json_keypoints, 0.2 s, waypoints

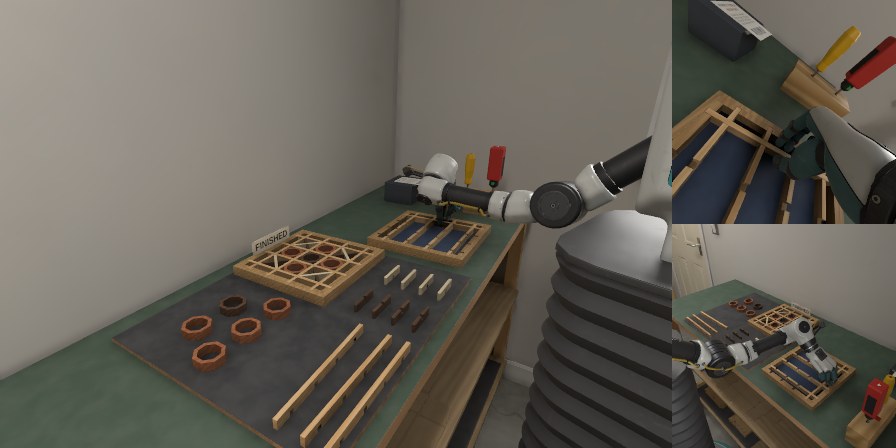R 610 -208 31, 9 -7 -99, 30 -95 9, 12, tips 14 34 125, 21 61 126, 4 61 124, -10 40 66, -21 39 59. Base. Camera -96 742 469, 74 -57 -36, -61 -79 -2
{"arm": {"points": [598.7, -199.9, 150.0, 605.1, -192.9, 29.3, 614.6, -223.0, 32.2], "thumb": [14.4, 34.1, 124.6], "index": [21.0, 61.0, 126.3], "middle": [3.8, 60.7, 124.3], "ring": [-9.9, 40.0, 66.1], "little": [-21.2, 39.3, 59.2]}, "base": [0.0, 0.0, 0.000]}

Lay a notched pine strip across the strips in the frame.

{"arm": {"points": [598.5, -200.6, 153.1, 604.5, -193.0, 32.4, 614.4, -224.2, 35.4], "thumb": [14.5, 33.9, 124.6], "index": [20.9, 61.1, 126.4], "middle": [2.9, 62.0, 125.2], "ring": [-9.9, 40.0, 65.8], "little": [-21.3, 39.8, 58.8]}, "base": [0.1, -0.1, -0.001]}
